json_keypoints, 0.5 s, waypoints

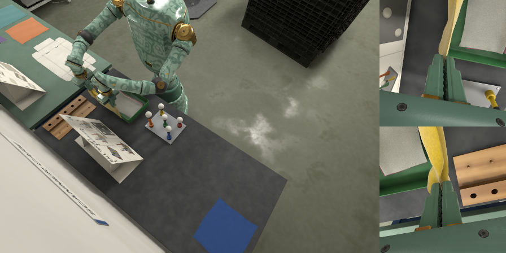R 540 -123 199, -1 0 -100, 100 -1 -1, 2. L 542 76 202, 1 0 -100, -100 2 -1, 2. Base. Camera 861 808 1227, -40 -25 -88, -58 81 4
{"right": {"points": [541.7, -122.0, 318.9, 529.3, -122.5, 199.1, 551.6, -122.7, 198.8]}, "left": {"points": [541.7, 76.0, 321.8, 531.3, 76.2, 201.7, 553.7, 75.8, 201.9]}, "base": [0.0, 0.0, 0.000]}

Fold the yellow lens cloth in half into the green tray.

{"right": {"points": [541.5, -122.1, 318.9, 530.4, -122.0, 199.0, 550.4, -122.1, 198.9]}, "left": {"points": [542.3, 77.3, 321.3, 533.2, 77.0, 201.2, 553.2, 76.8, 201.4]}, "base": [0.0, -8.4, 0.000]}
